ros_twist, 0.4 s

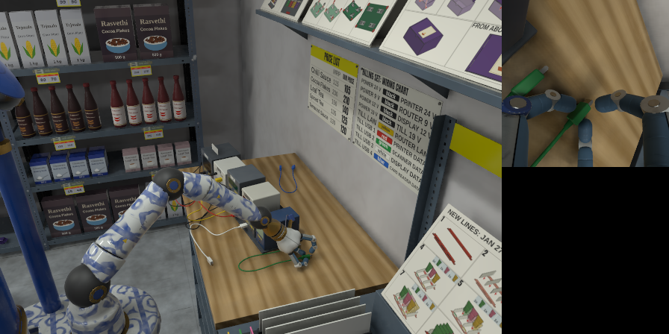R 760 7 864, 65 -19 -73, 11 -93 34, 26, tips 0 -21 133, 19 11 132, -18 10 132. Base. Camera 119 -898 1790, 38 80 -46, 90 -43 -2

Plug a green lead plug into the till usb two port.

twist: {linear: {x: -0.003, y: 0.000, z: -0.005}, angular: {x: 0.00, y: 0.00, z: 0.00}}
gripper: {position: 0.013}
thumb: {thumb_x: 0.000, thumb_y: 0.016, thumb_z: 0.000}
index: {index_x: -0.013, index_y: -0.009, index_z: 0.000}
middle: {middle_x: 0.013, middle_y: -0.007, middle_z: 0.000}
cmd_vel: {linear: {x: 0.000, y: 0.000}, angular: {z: 0.000}}
